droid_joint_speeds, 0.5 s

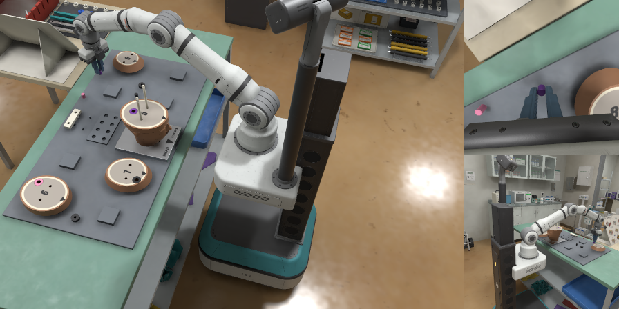R joints 12 56 56 0 68 9, 752 -150 47, -1 0 -100, -37 -93 0, 13. Torso joints 415. Base. Camera -98 1051 1293, 14 -59 -79, -96 -26 3

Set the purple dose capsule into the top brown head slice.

[-0.09, -0.41, 0.44, 0.00, -0.03, -0.02, 0.91, 0.000, 0.000, 0.000, 0.000]
